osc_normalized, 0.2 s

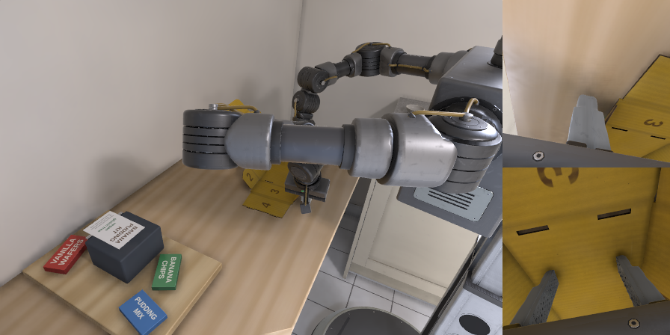R 523 -63 923, -10 33 -94, -96 -29 0, 70. L 358 127 935, 12 -41 -91, 96 29 0, 0. Base. Camera 49 785 1517, 52 -66 -55, -77 -63 3

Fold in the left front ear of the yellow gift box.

[0.000, 0.000, 0.000, 0.000, 0.000, 0.000, -0.27, 0.000, 0.000, 0.000, 0.000, 0.000, 0.000, 0.99, 0.000, 0.000, 0.000]
